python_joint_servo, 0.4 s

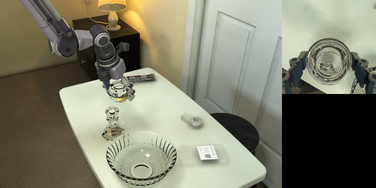R joints 0 34 153 9 73 148, 476 41 817, 28 16 -95, 52 -86 1, 78. Camera 165 -710 1344, 39 74 -55, 89 -46 0
arm.servo_j([-0.007, 0.601, 2.665, 0.165, 1.282, 2.582])
arm.gripper.move(0.078)

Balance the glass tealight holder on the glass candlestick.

arm.servo_j([0.029, 0.632, 2.819, 0.174, 1.300, 2.536])
arm.gripper.move(0.068)
